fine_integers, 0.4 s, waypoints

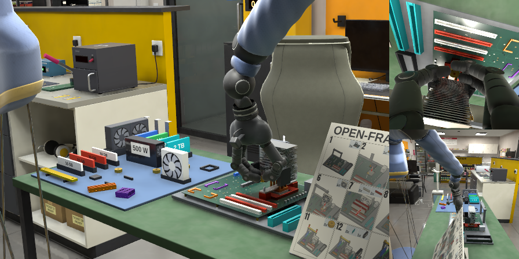R 469 -591 83, 19 -15 -97, 32 94 -8, 7, tips 0 -18 159, 15 2 157, -15 20 161. Base. Camera -961 -949 577, 91 34 -24, 34 -94 -4
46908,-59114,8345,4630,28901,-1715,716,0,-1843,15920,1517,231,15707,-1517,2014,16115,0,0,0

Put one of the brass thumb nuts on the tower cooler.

46877,-59281,7310,4625,28884,-1709,0,0,-1094,15483,1517,306,15718,-1517,955,15650,1,-3,3
